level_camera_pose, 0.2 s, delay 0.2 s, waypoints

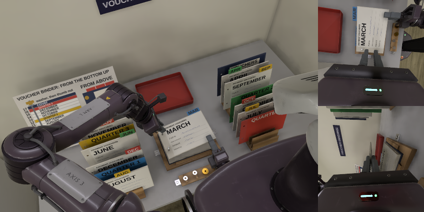R 124 944 486, -33 1 94, 13 99 4, 4. L -65 832 485, 38 91 13, 33 0 -94, 16. Base. Camera 1034, -7 82 57, 100 9 0
R531736371467501594513599504004 L484708371538591513533500406016 B500500500

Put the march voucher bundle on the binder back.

R531737372467500594516599505000 B501499500
